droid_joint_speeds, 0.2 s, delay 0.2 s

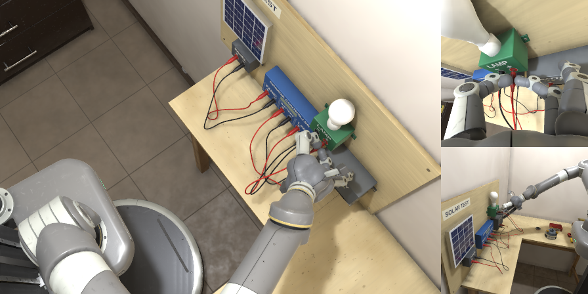R joints 83 58 69 120 -2 7 56, 660 -99 272, 71 44 -56, 10 -84 -54, 3, tips 0 -16 160, 30 95 176, 0 10 161, -30 95 176. Torso joints 843. Base. Camera 272 -275 1388, 15 26 -95, 85 -52 0

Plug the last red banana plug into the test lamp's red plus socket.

[-0.02, 0.01, -0.01, -0.02, 0.00, 0.00, 0.00, 1.00, 0.000, 0.005, -0.005, 0.000, 0.000, 0.000, 0.000, -0.010, -0.005, 0.000, 0.000, 0.000, 0.000, 0.000, 0.000, 0.00]
